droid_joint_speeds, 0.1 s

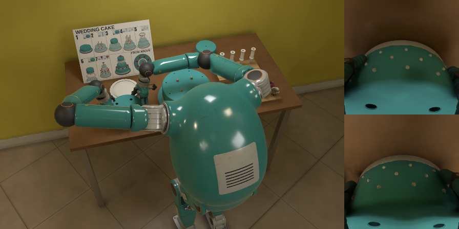R joints 106 11 -72 76 -100 74 75, 428 212 762, -6 28 -96, -98 -19 0, 123, tips 0 -72 145, 12 59 147, -12 77 143. L joints 74 103 -66 119 -76 56 35, 411 337 766, 2 -27 -96, 100 5 0, 121, tips 0 73 145, 12 -55 147, -12 -76 144. Torso joints 371. Base. Camera -763 486 2104, 61 -24 -76, -37 -93 0

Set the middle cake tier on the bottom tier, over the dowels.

[0.04, 0.02, 0.03, 0.04, 0.03, 0.04, 0.03, 0.15, 0.000, 0.000, 0.000, 0.000, 0.000, 0.000, 0.000, 0.000, 0.000, 0.03, 0.05, 0.04, 0.03, 0.06, 0.06, 0.00, 0.15, 0.000, 0.000, 0.000, 0.000, 0.000, 0.000, 0.000, 0.000, 0.000, 0.001, 0.000, 0.000, 0.00]
